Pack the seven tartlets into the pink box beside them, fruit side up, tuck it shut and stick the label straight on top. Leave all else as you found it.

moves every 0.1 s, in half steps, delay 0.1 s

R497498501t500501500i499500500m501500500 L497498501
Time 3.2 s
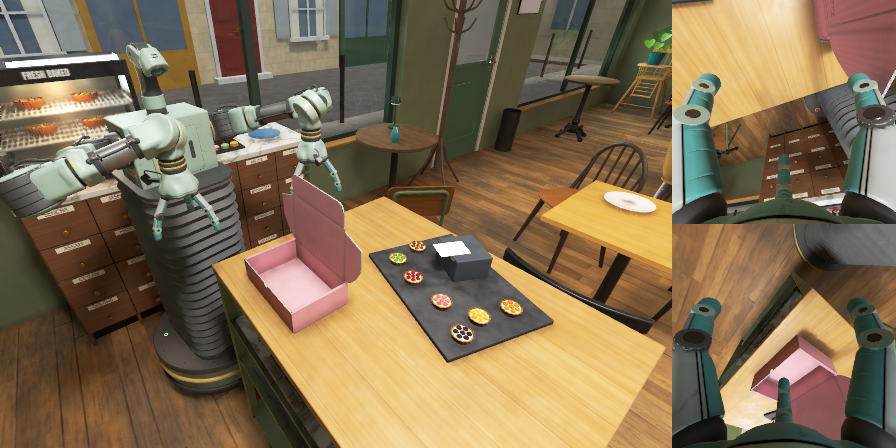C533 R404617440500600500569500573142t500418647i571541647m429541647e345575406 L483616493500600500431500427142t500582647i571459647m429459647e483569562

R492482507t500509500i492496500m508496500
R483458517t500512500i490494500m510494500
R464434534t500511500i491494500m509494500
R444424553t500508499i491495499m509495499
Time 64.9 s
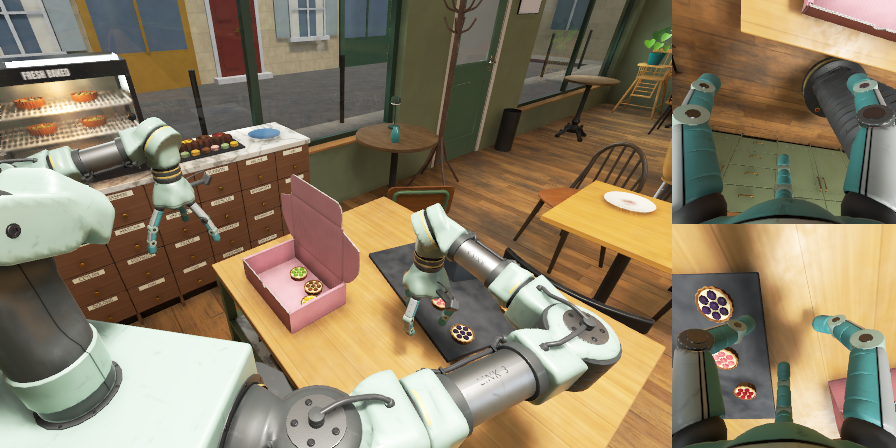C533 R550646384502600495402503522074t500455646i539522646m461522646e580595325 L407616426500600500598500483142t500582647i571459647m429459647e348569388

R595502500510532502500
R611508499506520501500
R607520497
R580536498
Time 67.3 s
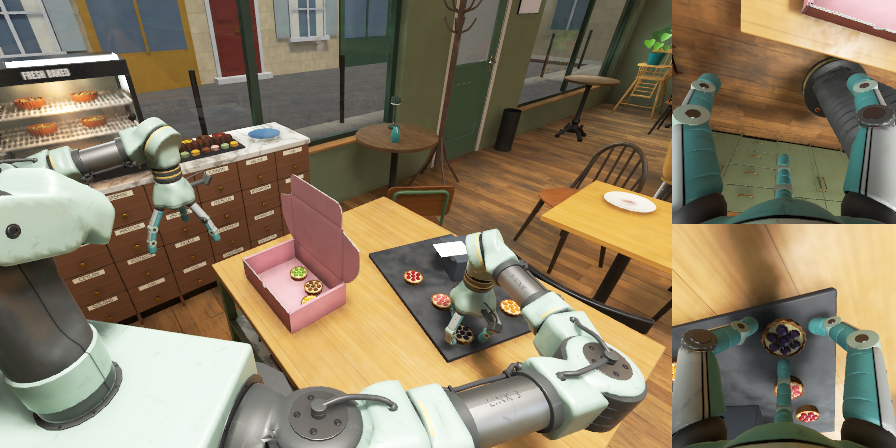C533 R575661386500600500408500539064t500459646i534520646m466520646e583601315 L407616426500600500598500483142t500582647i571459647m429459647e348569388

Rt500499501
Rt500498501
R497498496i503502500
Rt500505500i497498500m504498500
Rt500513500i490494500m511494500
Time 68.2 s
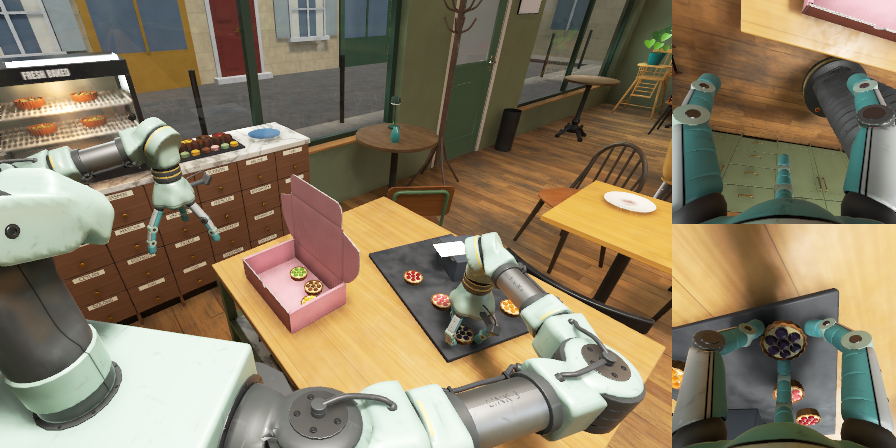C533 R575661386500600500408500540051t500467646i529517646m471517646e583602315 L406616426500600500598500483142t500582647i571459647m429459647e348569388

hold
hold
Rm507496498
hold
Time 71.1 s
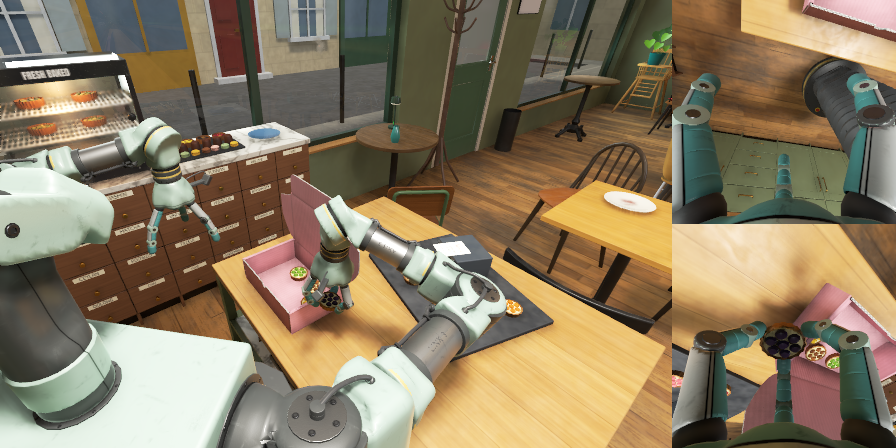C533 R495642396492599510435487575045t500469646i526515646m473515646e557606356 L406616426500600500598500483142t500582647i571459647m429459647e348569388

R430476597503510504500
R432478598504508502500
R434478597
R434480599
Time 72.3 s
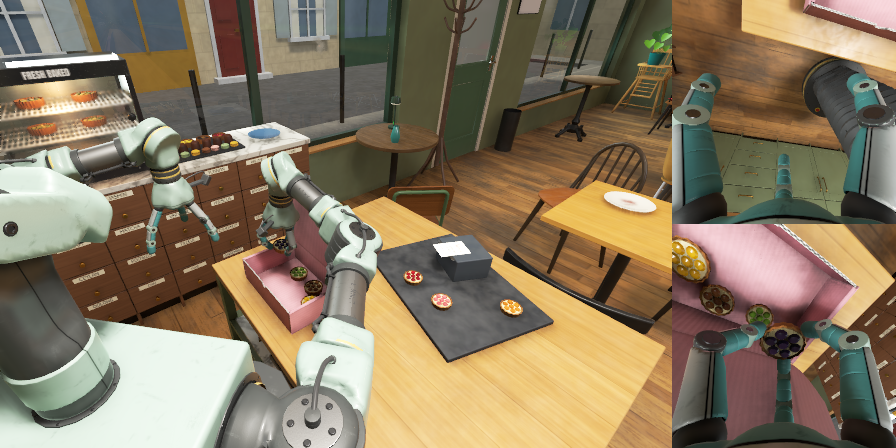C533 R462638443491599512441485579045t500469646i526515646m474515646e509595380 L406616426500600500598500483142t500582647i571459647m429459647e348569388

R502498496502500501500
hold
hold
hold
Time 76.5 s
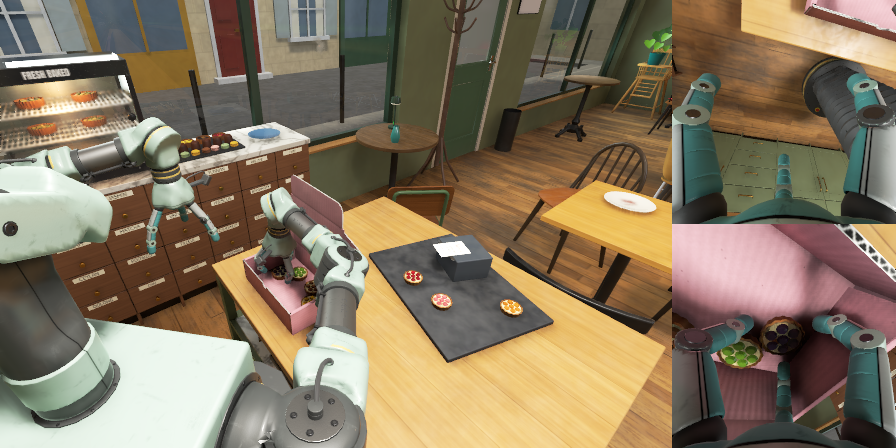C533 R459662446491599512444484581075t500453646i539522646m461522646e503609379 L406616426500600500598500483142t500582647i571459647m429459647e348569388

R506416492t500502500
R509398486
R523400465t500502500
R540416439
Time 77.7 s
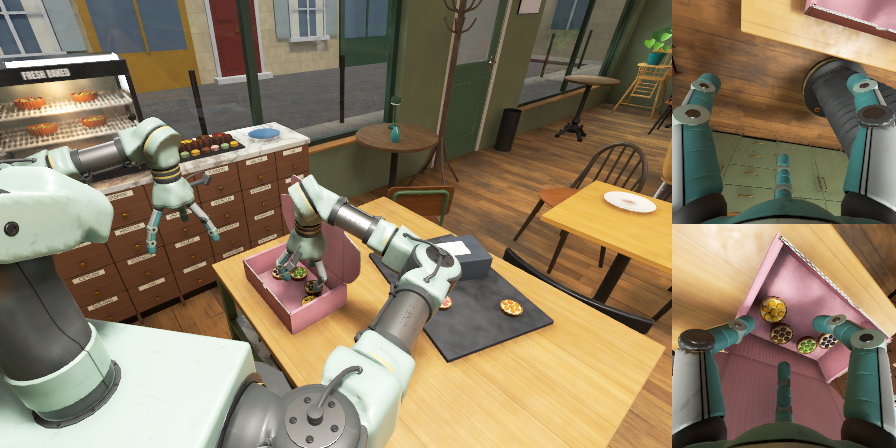C533 R485640408491599511431485571074t500455647i539522646m461522646e547600365 L406616426500600500598500483142t500582647i571459647m429459647e348569388

R582512401497472496500
R585512403497470496500
R589512409497468496500
R594512418498464495500
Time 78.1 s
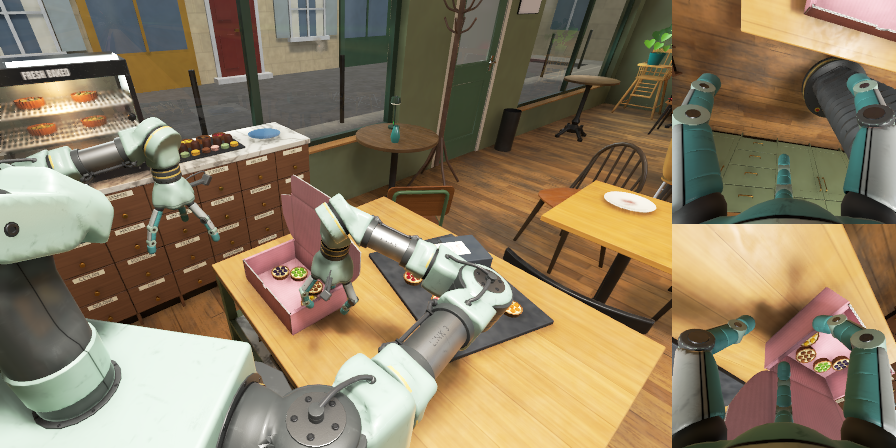C533 R498642393491599509421487560074t500455647i539522646m461522646e560602354 L406616426500600500598500483142t500582647i571459647m429459647e348569388

R595510439498460495500
R593510462498458495500
R590508492498458495500
R584508515498458495500
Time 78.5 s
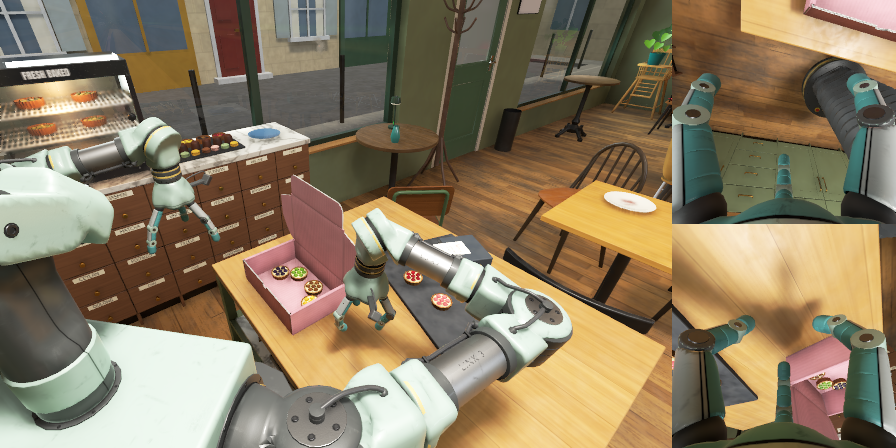C533 R516644383492599506408490538074t500455647i539522646m461522646e573600337 L406616426500600500598500483142t500582647i571459647m429459647e348569388

R576506531499458493500
R567506540499456493500
R563506541499456493500
R557506538499456493500
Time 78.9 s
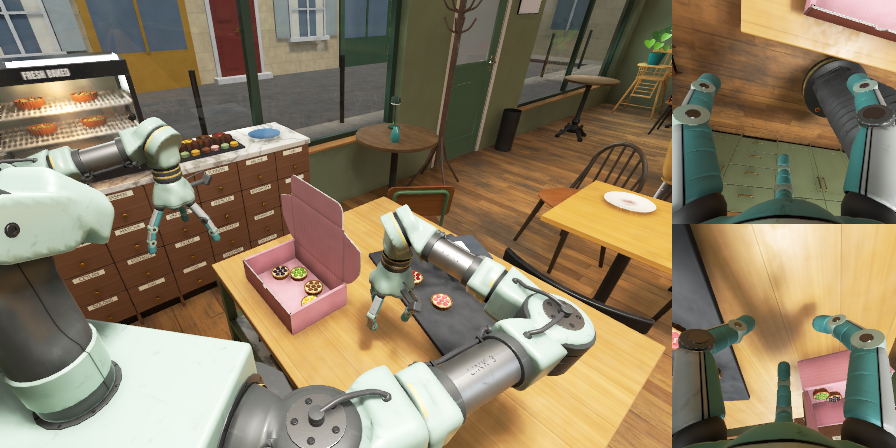C533 R530646389494600503401494512074t500455647i539522646m461522646e577597332 L406616426500600500598500483142t500582647i571459647m429459647e348569388

R555506533499456493500
R558506532499458493500
R568504534501458494500
R581500540501458494500
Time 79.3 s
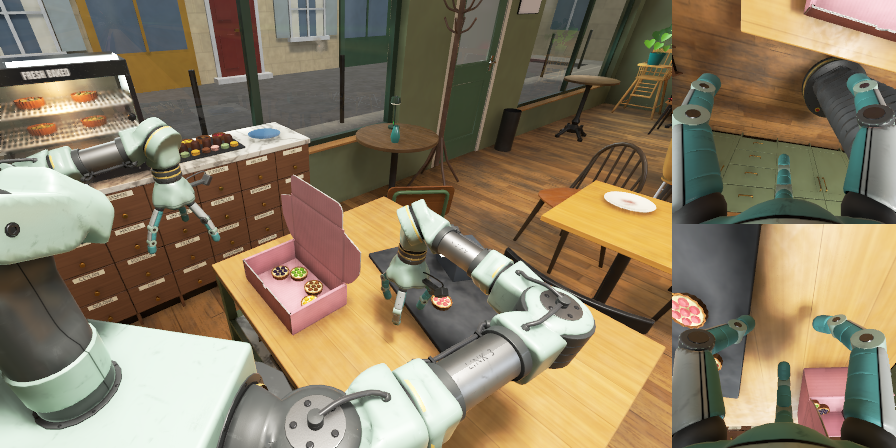C533 R541648395497600501401497485074t500455647i539522646m461522646e576594333 L406616426500600500598500483142t500582647i571459647m429459647e348569388

R594496549500464496500
R602496557500472496500
R599504558
R590516553
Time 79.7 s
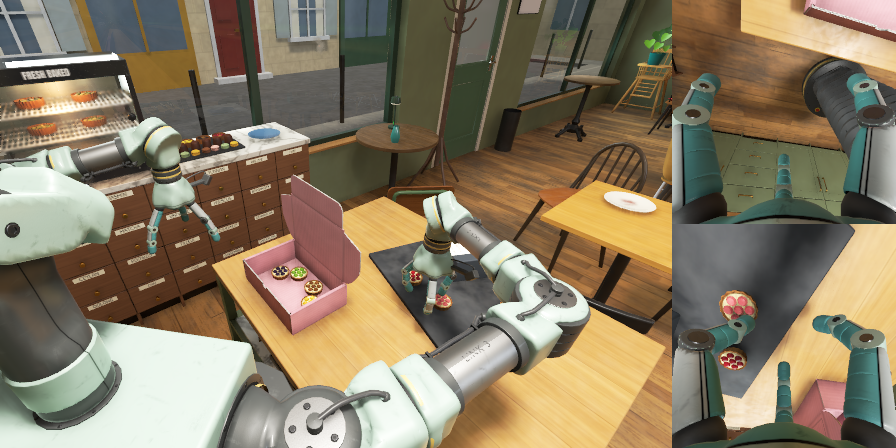C533 R558648405499600500407499464074t500455647i539522646m461522646e575591335 L407616426500600500598500483142t500582647i571459647m429459647e348569388

R566532538501498498500
R541542521
R516532508
R505514503
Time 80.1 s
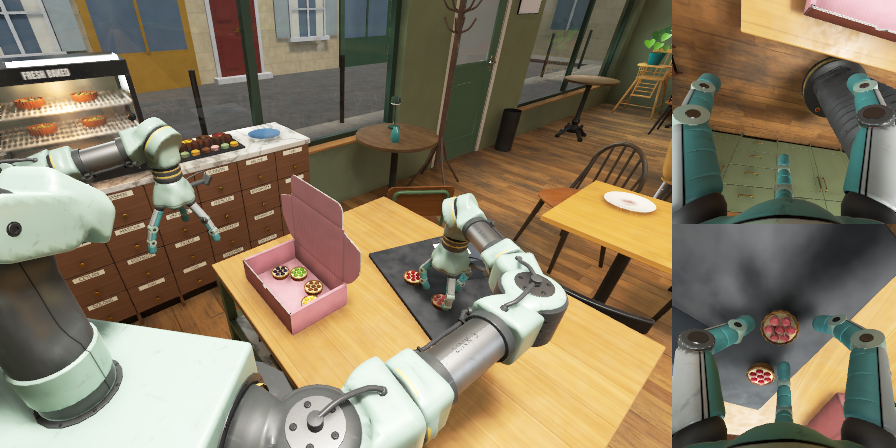C533 R570654412499600500407499463074t500455647i539522646m461522646e572593341 L407616426500600500598500483142t500582647i571459647m429459647e348569388

R498502499
hold
hold
hold
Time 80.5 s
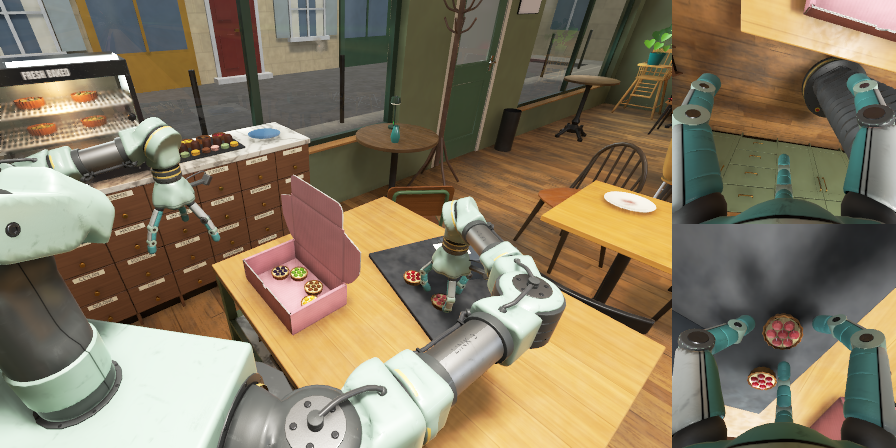C533 R570655412500600500407500463074t500455647i539522646m461522646e571594341 L406616426500600500598500483142t500582647i571459647m429459647e348569388

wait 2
R496496498
R495496497
hold
R496496498
hold
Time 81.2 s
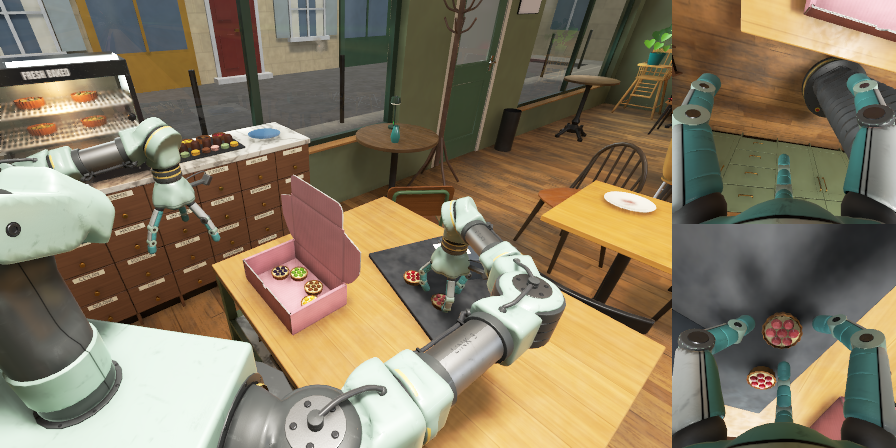C533 R570655412500600500407500463074t500455647i539522646m461522646e571594341 L406616426500600500598500483142t500582647i571459647m429459647e348569388

hold
R499512497t500508500i494497500m506496500
R502528496t500512500i490494500m510494500
R502534496t500512500i490494500m510494500
R502526496i490494500m510494500
Rt500505500i496498500m504498500
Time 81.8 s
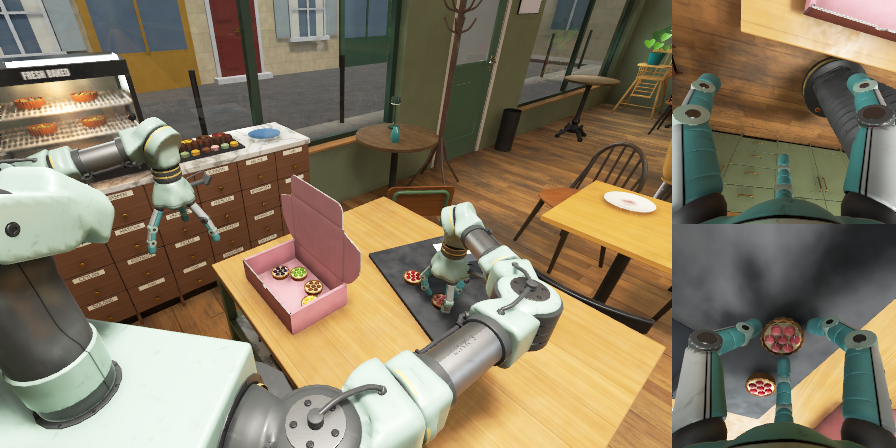C533 R570660412500600500407500463055t500465647i531518646m469518646e571596341 L406616426500600500598500483142t500582647i571459647m429459647e348569388

Rt500500499i496498500m499501500
Rt500504499i497499499m504498499
Rt500506498i494496498m508495497
Ri495497498
R496494498i494497498
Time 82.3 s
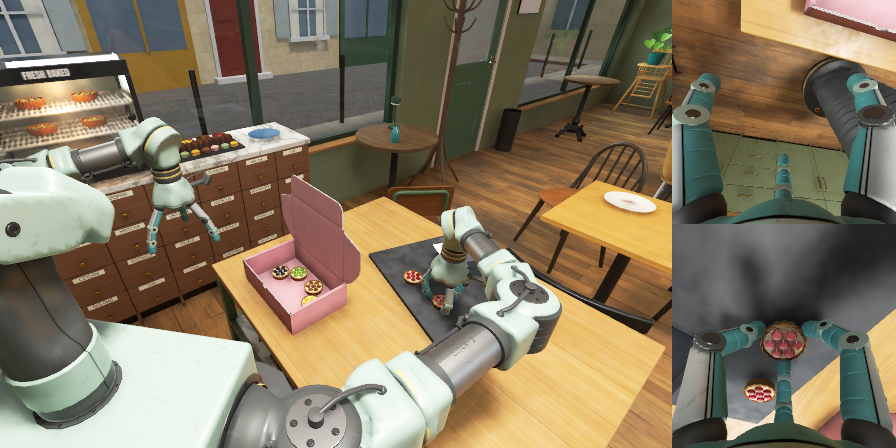C533 R570661412500600500407500463048t500468646i527515646m471516646e571597341 L406616426500600500598500483142t500582647i571459647m429459647e348569388

R493470497
R483444490
R453434473
R419444455
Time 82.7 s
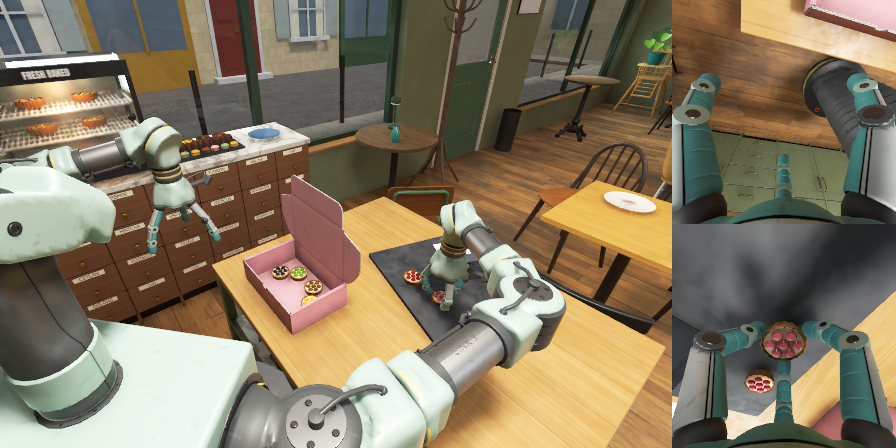C533 R569656411500600500407500463047t500469646i526515646m472516646e572595340 L407616426500600500598500483142t500582647i571459647m429459647e348569388

R395466442500498500500
R388482438500494500500
R386490433500490500500
R386490431500490500500
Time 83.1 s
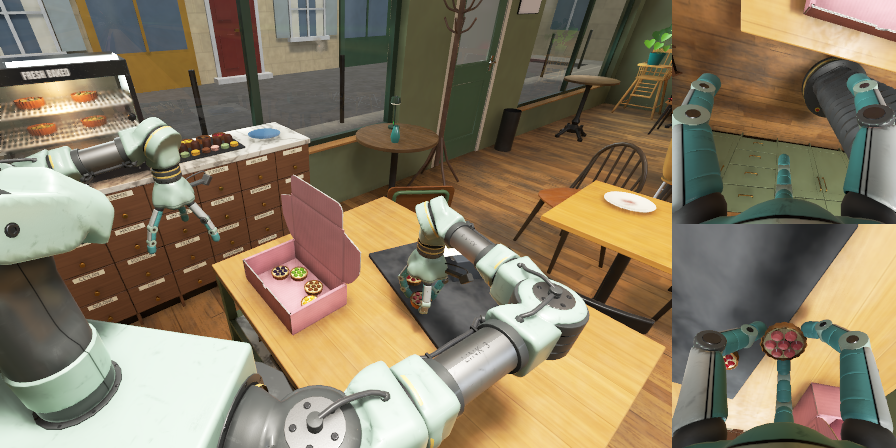C533 R551650401501600501408501461046t500469646i526515646m472516646e575592335 L406616426500600500598500483142t500582647i571459647m429459647e348569388

R386484433500488500500
R384476441500488500500
R379472452500486500500
R375472465500488500500
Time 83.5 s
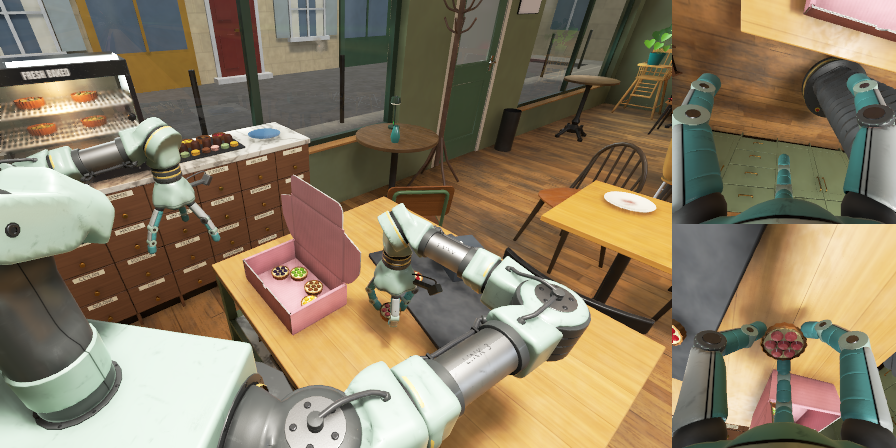C533 R530647390501600502411502454046t500469646i526515646m473516646e575593335 L407616426500600500598500483142t500582647i571459647m429459647e348569388

R372476482498488499500
R370478499498490499500
R376478524500488500500
R383478547500488500500
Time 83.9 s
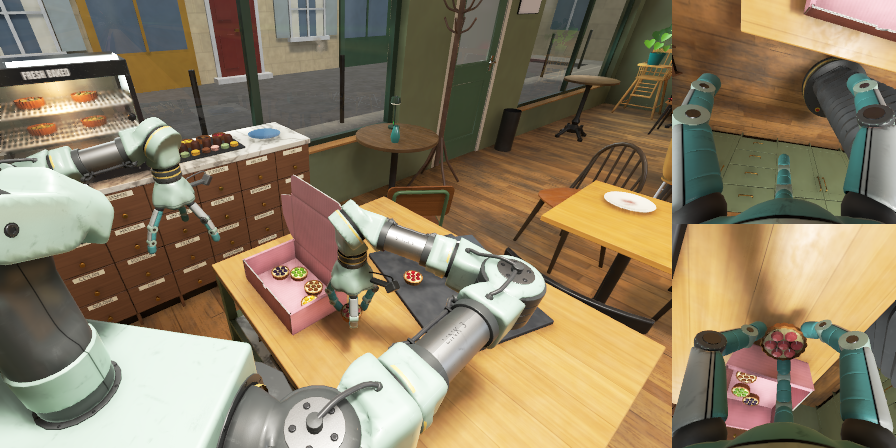C533 R507643387502600501415503448045t500469646i526515646m473516646e567591348 L406616426500600500598500483142t500582647i571459647m429459647e348569388

R398476571502488501500
R409476585500490500500
R421474598503492499500
R426474602
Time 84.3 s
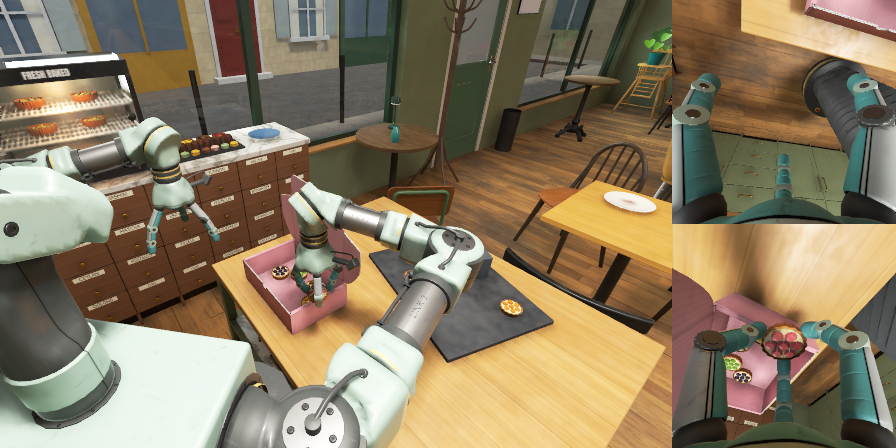C533 R488639401502600501419503442045t500469646i526515646m473515646e550588364 L406616426500600500598500483142t500582647i571459647m429459647e348569388

R429476604
R434482604502498501500
R443500593i495496498m505497499
R455514576
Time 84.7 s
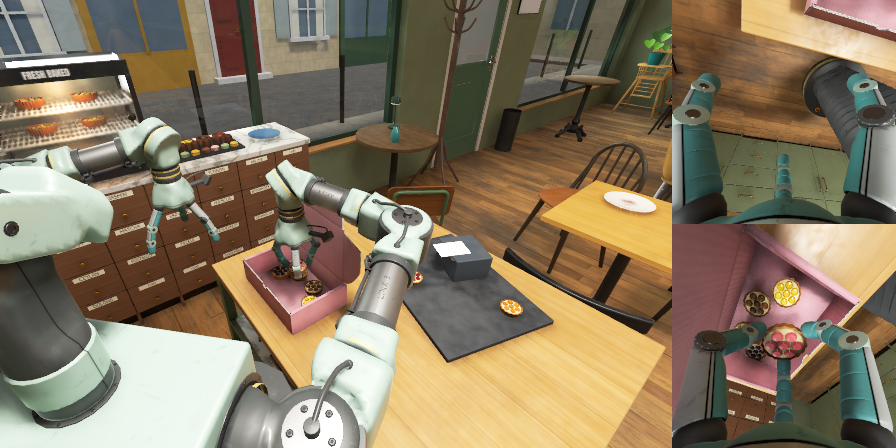C533 R475636420503600502420503440045t500469646i526515646m473515646e530583374 L406616426500600500598500483142t500582647i571459647m429459647e348569388

R473518547
hold
R499500502
hold
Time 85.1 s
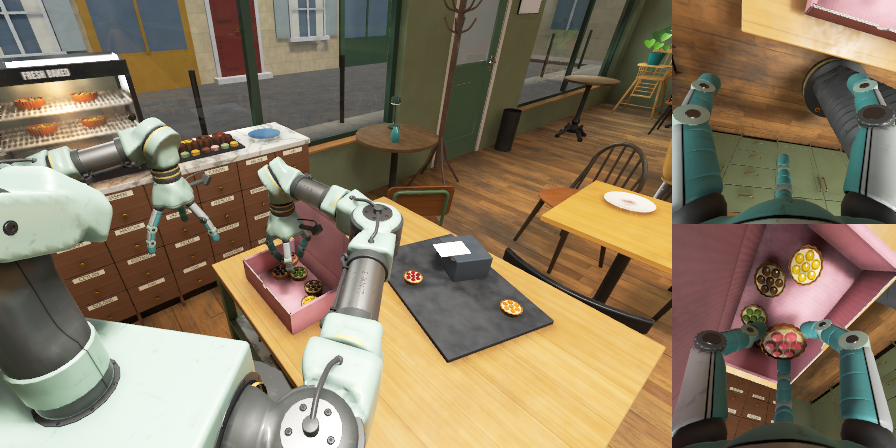C533 R470639429503600502420503440045t500469646i526514646m473515646e519584378 L406616426500600500598500483142t500582647i571459647m429459647e348569388

R502498496
hold
R501498498
R501502498
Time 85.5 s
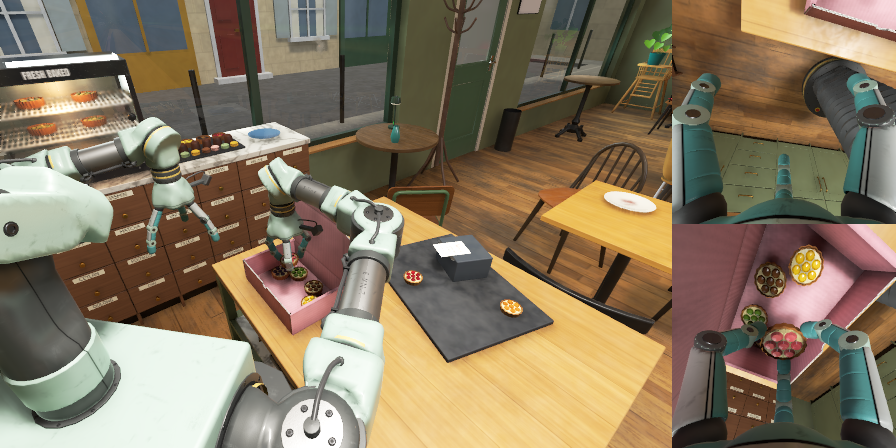C533 R470639429503600502420503440045t500469646i526514646m473515646e519584378 L406616426500600500598500483142t500582647i571459647m429459647e348569388

R502524496500494500500
R503552495500488500500
R505578494500484500500
R504588495500482500500
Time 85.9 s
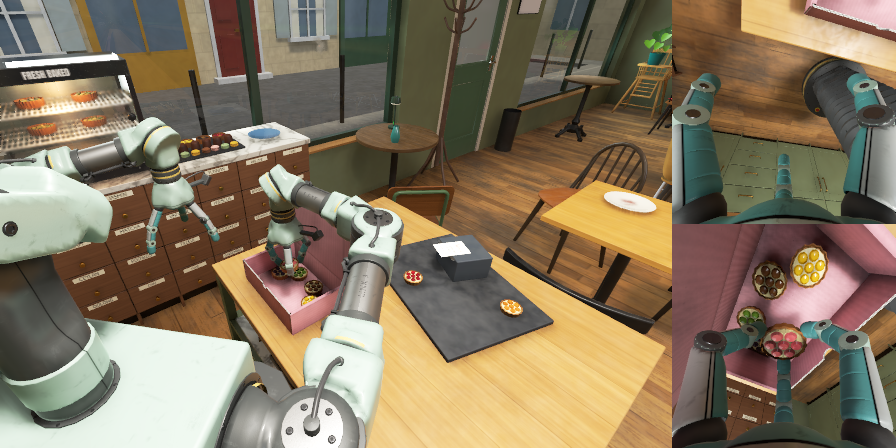C533 R470645429503600502423503436045t500469646i526514646m473515646e519587378 L406616426500600500598500483142t500582647i571459647m429459647e348569388

R504582497500486500500
R504568497500488500500
R502552496
R502538496
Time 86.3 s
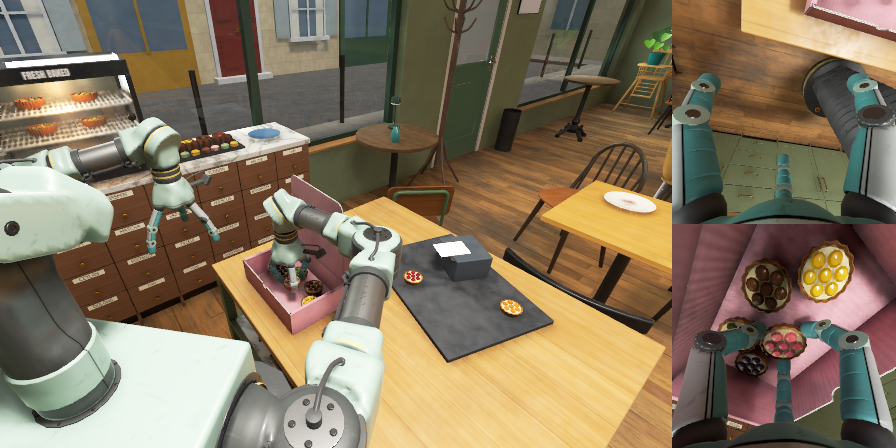C533 R470660429502600502429503430045t500469646i526514646m473515646e520597378 L406616426500600500598500483142t500582647i571459647m429459647e348569388

R502522496
hold
hold
hold
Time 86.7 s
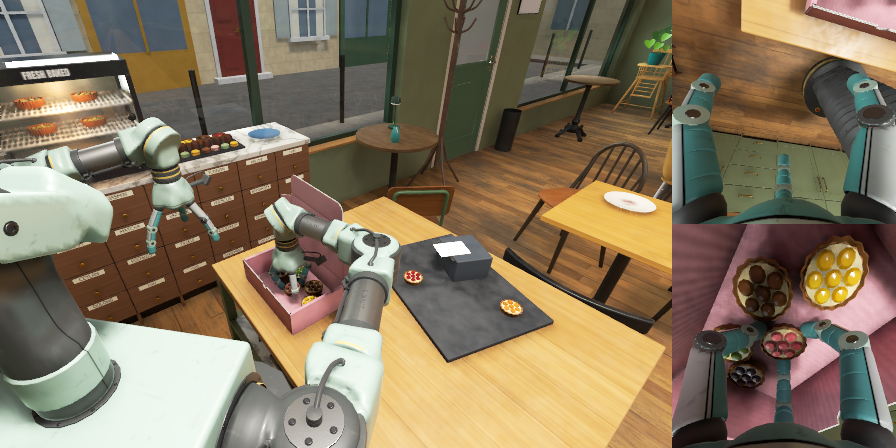C533 R470664428502600502429503429045t500469646i526514646m473515646e519600378 L406616426500600500598500483142t500582647i571459647m429459647e348569388

hold
hold
R504496497i495498499m505496499
R505496498
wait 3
Rt500503499i497498499m504497499
Rt500501500i499499500m501499500
Rt500499500i501500500m499500500
